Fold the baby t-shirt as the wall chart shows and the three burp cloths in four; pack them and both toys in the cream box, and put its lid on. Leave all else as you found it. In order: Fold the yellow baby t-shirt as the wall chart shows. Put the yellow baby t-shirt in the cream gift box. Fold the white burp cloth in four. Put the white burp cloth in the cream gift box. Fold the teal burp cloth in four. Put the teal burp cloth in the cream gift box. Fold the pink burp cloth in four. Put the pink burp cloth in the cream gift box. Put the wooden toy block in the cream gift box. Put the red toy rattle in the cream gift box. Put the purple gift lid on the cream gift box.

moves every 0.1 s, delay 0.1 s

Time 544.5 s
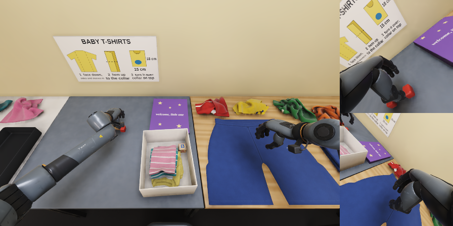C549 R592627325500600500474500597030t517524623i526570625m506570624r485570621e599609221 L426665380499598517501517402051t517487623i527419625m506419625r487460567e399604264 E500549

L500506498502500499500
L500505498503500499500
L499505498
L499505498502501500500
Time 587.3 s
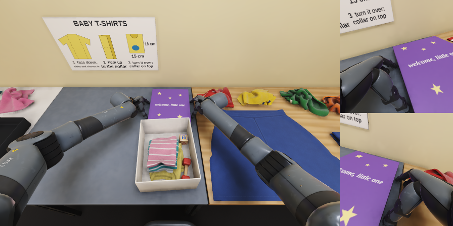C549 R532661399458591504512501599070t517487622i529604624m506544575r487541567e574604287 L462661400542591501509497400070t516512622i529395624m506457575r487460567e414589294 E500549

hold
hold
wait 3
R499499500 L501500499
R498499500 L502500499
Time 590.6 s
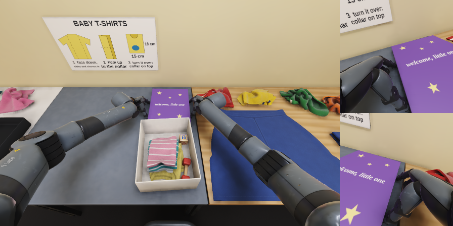C549 R530661399459591504511501599068t517491622i529607623m506544575r487541567e573603288 L463661400542591501508497400068t517510622i529394624m506457575r487460567e414589295 E500549

hold
R496498500t507501500i500498501 L505498500
R496493500e498495499 L505492500i500497499e501494500
R496485500i500498501e498486499 L505485500e502486500
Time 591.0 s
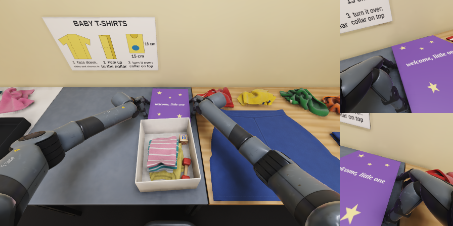C549 R530661399459591504511501599068t517491622i529606623m506544575r487541567e573604288 L463661400542591501508497400066t517510622i529397624m506457575r487460567e414589294 E500549

R496478499i500498501e498481499 L505478500i500497499e502481500
R496473499e500480499 L505473499t507500500i500497499e500480499
R496474499t507501501e500480499 L504473499e499480499
R496477500500501501500e498480499 L504477500e501480500
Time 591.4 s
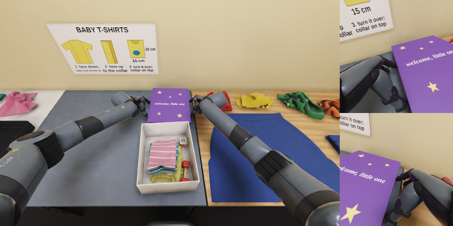C549 R530660399459591504511501599067t517491622i529605624m506544575r487541567e573605287 L463659400542591501508497400067t517509622i529394624m506457575r487460567e414590294 E500549

R495478500e498480499 L504478500e502480500
R495478500e498480500 L505478501e502480500
R496478500t507501500e498480500 L505478500e502481500
R496479500e498481500 L505479500e502481500
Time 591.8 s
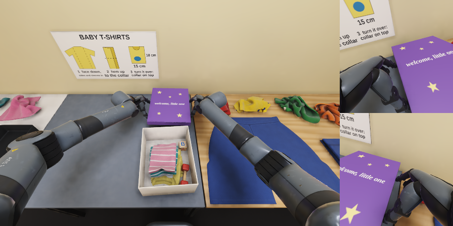C549 R530660399459591504512501599066t517491622i529604624m506544575r487541567e574605287 L463659400542591501508497400068t517509621i529394623m506457575r487460567e413590294 E500549

R495480500e498481499 L504480500t508500501i500501500e502482500
R495480500t507500500i500501500e498482499 L504480500e502482500
R496480500e498482499 L505480500e502482500
R495480500e497482499 L505481500i500499500e503483500
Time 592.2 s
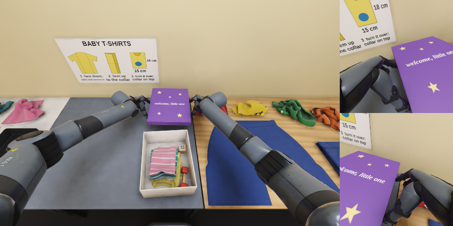C549 R530660399459591504511501599067t517491622i529604624m506544575r487541567e574604287 L463659400542591501508497400068t517510622i529395623m506457575r487460567e413589294 E500549

R495481500e497482499 L505482500t507499500e503483500
R495485500i500501499e496482500 L505486499e505484500
R495492500e496488500 L505491500e505490500
R495497500
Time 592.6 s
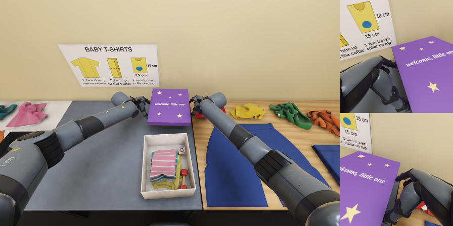C549 R530661399459591504511501599067t517491622i529605623m506544575r487541567e573603288 L463661400542591501508497400068t517509622i529394623m506457575r487460567e414589295 E500549

Ri500502500 L505500500
Li500501500
Rt508500500
Ri500499500
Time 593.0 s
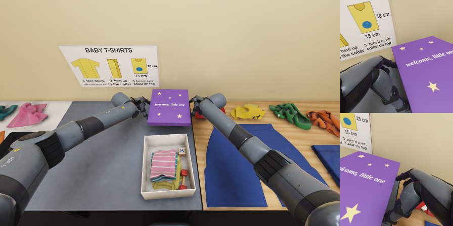C549 R530661399459591504511501599068t517491622i529607623m506544575r487541567e573603287 L463661400542591501508497400067t517509622i529394624m506457575r487460567e414589294 E500549

hold
hold
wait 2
Ri500498500 Li500501500
Ri500497501
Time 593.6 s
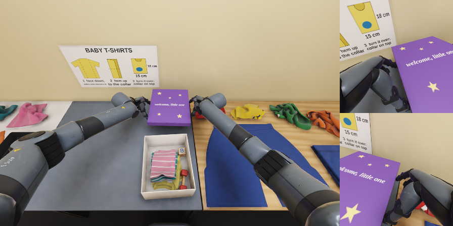C549 R530661399459591504511501599067t517491622i529605623m506544575r487541567e573603288 L463661400542591501508497400067t517510622i529395623m506457575r487460567e414589294 E500549

Ri500496501 Li500502500
Ri500495501 Li500504501
Ri500495501 Li499505502
Ri500495501 Li499506502
Ri500495502 Li499507502
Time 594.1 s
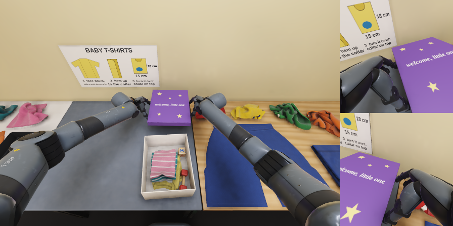C549 R530661399459591504511501599065t517491622i528600624m506544575r487541567e573603288 L463661400542591501508497400066t517510622i529398624m506457575r487460567e414589294 E500549

Ri500494502 Li499507501
Ri500495501 Li500506501
Ri499496501
Li500503501
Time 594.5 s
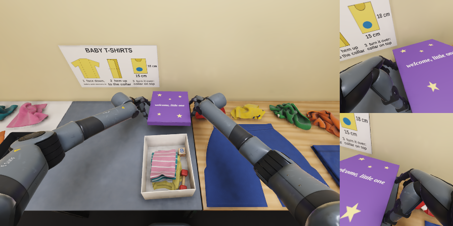C549 R531661399459591504512501599062t518491622i528595626m506544575r487541567e573603288 L463661400541591501508497400063t518510622i528404625m506457575r487460567e414589294 E500549

Li500503501
hold
Ri500499500 Li500503501
Ri500500499
Rt507500500i500501499 Lt506499500
Ri500501500 Li500502500
Li500501500
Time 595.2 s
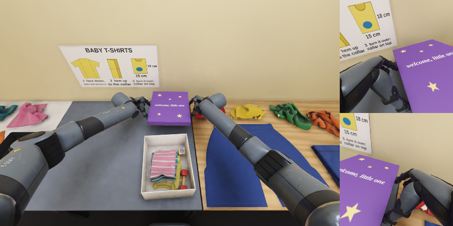C549 R531661399459591504512501599062t518491622i528595626m506544575r487541567e573603288 L463661400541591501509497400063t518510621i528405626m506457575r487460567e414589294 E500549

Rt506500500
Li500501500
Li500500499
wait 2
Ri500501500 Li500502501
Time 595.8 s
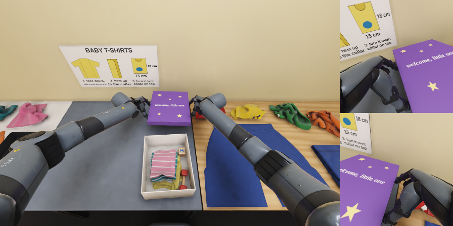C549 R530661399459591504512501599062t518491621i528595626m506544575r487541567e573603288 L463661400542591501509497400063t518509621i528404625m506457575r487460567e414589294 E500549

Li500503502
hold
Ri500502499
Lt505499501i500501500
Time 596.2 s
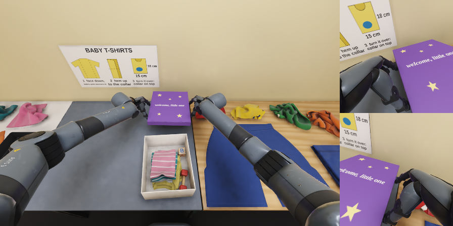C549 R531661399459591504512501599062t518491621i528596626m506544575r487541567e573603287 L463661400541591501509497400062t518509621i528405627m506457575r487460567e414589294 E500549

Rt506500501i500503499 Li500500499
Li500498499
Li500497499
Ri500501500
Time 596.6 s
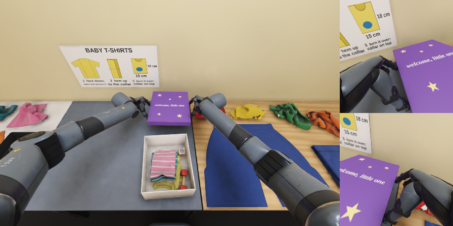C549 R530661399459591504512501599063t518491622i528597625m506544575r487541567e573603288 L463661400542591501509497400062t517509622i528404626m506457575r487460567e414589294 E500549

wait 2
Ri500499500
hold
Li500499500
Li500501500
Rt505500500
hold
Ri500499501
Ri500498500
Ri500498500
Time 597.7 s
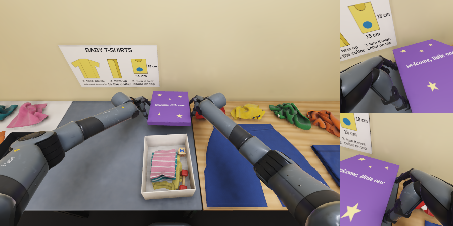C549 R530661399459591504512501599062t517492622i528597626m506544575r487541567e573603287 L463661400541591501509497400062t517508622i528403625m506457575r487460567e414589294 E500549

Rt506500500 Li500502501
hold
hold
Ri500498501 Lt506500500i500502500
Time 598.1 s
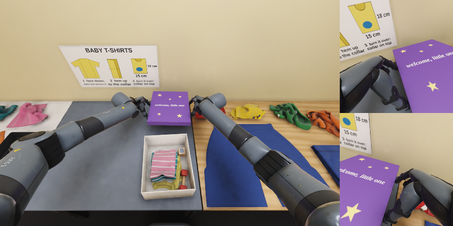C549 R530661399459591504512501599062t517491622i528596625m506544575r487541567e573603287 L463661400542591501509497400062t517508622i528404626m506457575r487460567e414589294 E500549

hold
Ri500497501 Li500501500
hold
Ri500498500
Ri500499500
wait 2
Ri500499500
Ri500499500
Ri500500499 Lt506500500
Ri500499500
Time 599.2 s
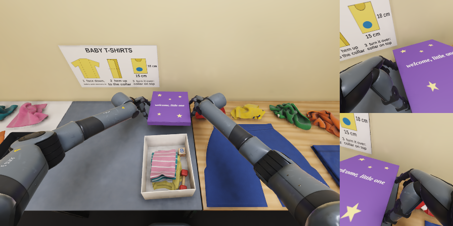C549 R530661399459591504512501599062t517491622i528596626m506544575r487541567e573603287 L463661400542591501509497400062t517509622i528404626m506457575r487460567e414589294 E500549

hold
Ri500498501
hold
hold
hold
hold
hold
hold
hold
Ri500499500
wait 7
Ri500498501
hold
hold
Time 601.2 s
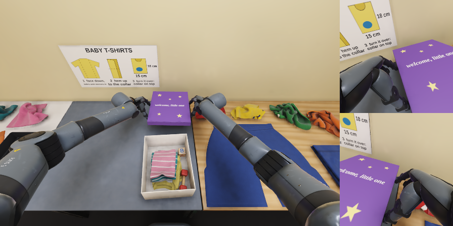C549 R530661399459591504512501599062t517491622i528596626m506544575r487541567e573603287 L463661400542591501509497400062t517509622i528404626m506457575r487460567e414589294 E500549

Ri500499500
hold
Ri500501499
hold
hold
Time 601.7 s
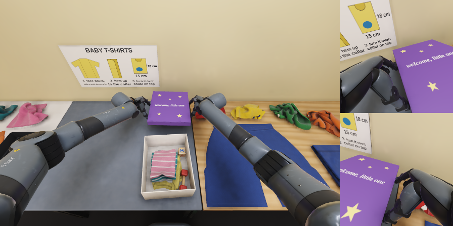C549 R530661399459591504512501599062t517491622i528596626m506544575r487541567e573603287 L463661400542591501509497400062t517509622i528404626m506457575r487460567e414589294 E500549

hold
hold
Ri500499500
Ri500499501
Ri500498501
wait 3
Ri500499500 Li500502500
hold
Ri500499500
Ri500499500
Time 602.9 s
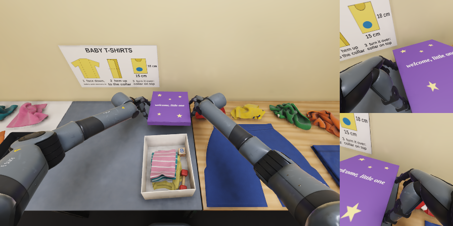C549 R530661399459591504512501599062t517492622i528596626m506544575r487541567e573603287 L463661400542591501509497400062t517509622i528404626m506457575r487460567e414589294 E500549

Ri500499500 Li500502501
Ri500499500
Ri500499500 Li500503501
hold
Li500502500
Li500501500
hold
Ri500498501 Li500501500
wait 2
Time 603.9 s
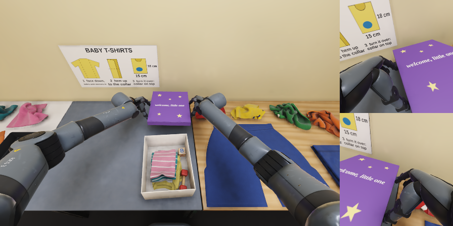C549 R530661399459591504512501599062t517492622i528596626m506544575r487541567e573603287 L463661400542591501509497400062t517509622i528404626m506457575r487460567e414589294 E500549

Ri500498500
Ri500499500 Li500501500
Rt507501501
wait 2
Rt506500500
Ri500501500 Li500502500
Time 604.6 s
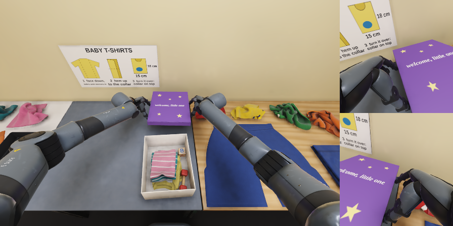C549 R530661399459591504512501599062t517491622i528596626m506544575r487541567e573603287 L463661400542591501509497400062t518509622i528404626m506457575r487460567e414589294 E500549

Li500502501
hold
Li500503501
hold
Ri500501499 Li500502500
Li500501500
Ri500502499
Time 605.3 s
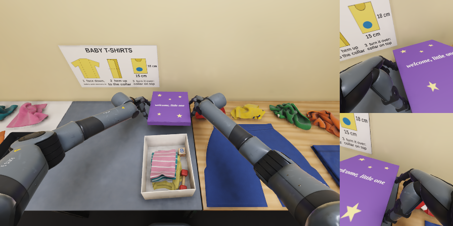C549 R530661399459591504512501599062t517492622i528596626m506544575r487541567e573603287 L463661400542591501509497400062t517509622i528405626m506457575r487460567e414589294 E500549

Ri500501500 Li500501500
Rt507500500
Ri500499500
Ri500499500
Li500501500
Ri500498501
hold
Ri500497501
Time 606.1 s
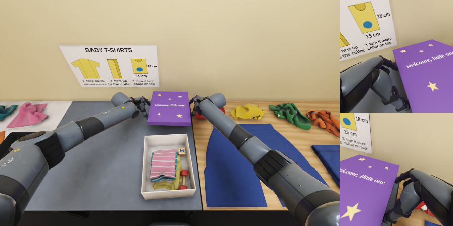C549 R530661399459591504512501599062t518492622i528596626m506544575r487541567e573603287 L463661400542591501509497400062t518509622i528404626m506457575r487460567e414589294 E500549

hold
Ri500498500
Ri500499500 Li500502500
Li500502501
Li500503501
hold
hold
Li500502500
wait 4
R496498498501501501500 L505498498501500499500
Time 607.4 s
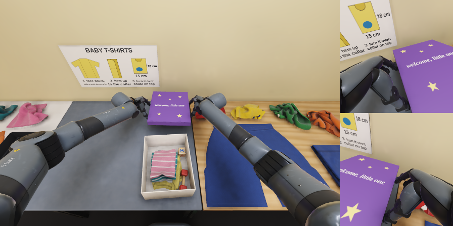C549 R530661399459591504512501599062t518491622i528596626m506544575r487541567e573603287 L463661400542591501509497400062t518509622i528405626m506457575r487460567e414589294 E500549

R496496495 L505496495
R496495491502501501500 L505494491502499499500
R495493488503500501500 L504492487503499499500
R495492485504500500500 L504492483504499499500t505499500
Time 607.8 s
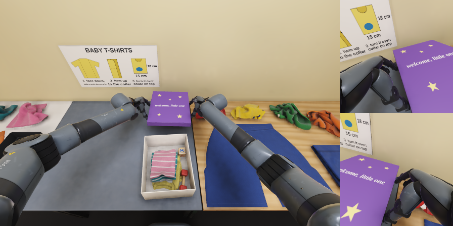C549 R531660397458591506512499599062t518492622i528596626m506544575r487541567e575605285 L463660397541591503509499400062t517509622i528405626m506457575r487460567e412590292 E500549

R495490483504500500500 L504491482504499499500
R496492482504500501500 L504492481504499499500
R496494483504500502500t506501500 L504493481504499499500
R496496482503500501500 L504495481503499499500i500502501
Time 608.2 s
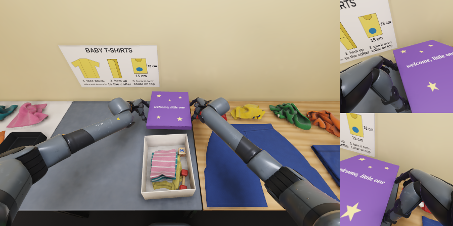C549 R531657390459590510511494599062t518492622i528596626m506544575r487541567e580609278 L463656390541591508510505401062t517509622i528405626m506457575r487460567e405593285 E500549

R496497482 L503496481
R495498482 L503497480501499498500
R496498482501500501500t505500501i500499500 L503498480i500501500
R496498482 L503498480
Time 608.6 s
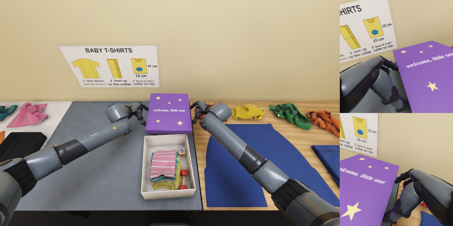C549 R530656383459590512510492599061t518492622i528596626m506544575r487541567e583612270 L463655382541590511511507401061t517509622i528406627m506457575r487460567e400595277 E500549

R496498482 L503498480500499499500t506500501i500499500
R496498481500500501500t505500500i500501500 L503498480i500499500
R496498481i500501500 L503498480500499499500i500498499
R496499482 L503499480
